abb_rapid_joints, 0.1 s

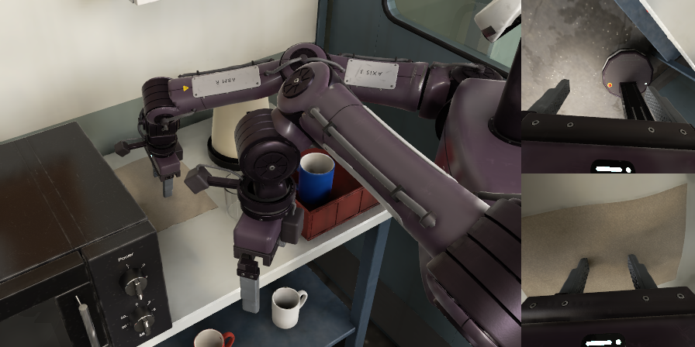R joints 92 10 -122 30 -70 17 77, 696 -260 21, 15 -15 -98, 61 -77 21, 56. L joints 162 39 -128 122 -76 51 153, 369 181 292, -1 0 -100, -13 -99 0, 110. Torso joints 731. Camera 288 661 866, 14 -76 -64, -98 -19 1
T_ROB_R: MoveAbsJ [91.9,9.8,-122.0,29.9,-70.0,16.6,76.8], vmax, fine, tool0;
T_ROB_R: g_MoveTo 56.4;
T_ROB_L: MoveAbsJ [161.8,38.9,-128.0,122.3,-75.6,50.9,153.4], vmax, fine, tool0;
T_ROB_L: g_MoveTo 110.0;
Set_torso [731.1];

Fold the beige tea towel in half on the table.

T_ROB_R: MoveAbsJ [90.8,7.5,-121.4,27.1,-73.0,21.6,75.5], vmax, fine, tool0;
T_ROB_R: g_MoveTo 56.8;
T_ROB_L: MoveAbsJ [161.8,38.8,-128.0,122.2,-75.7,50.9,153.3], vmax, fine, tool0;
